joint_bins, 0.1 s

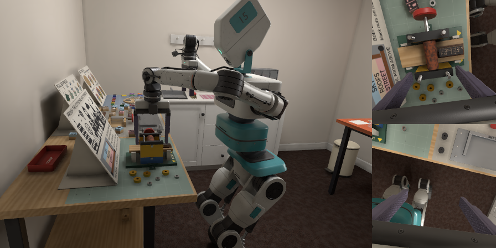R joints 138 57 -90 125 -44 105 -105, 261 -217 1082, 0 0 -100, 0 -100 0, 128. L joints 112 26 -106 81 111 -88 -42, 515 134 949, 0 0 -100, -100 8 0, 106. Torso joints 283. Base. Camera 676 1054 1327, -30 -90 -31, -95 29 5

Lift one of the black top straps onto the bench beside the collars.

128 128 128 128 128 128 128 255 128 127 128 128 127 127 129 131 128 128 128 128
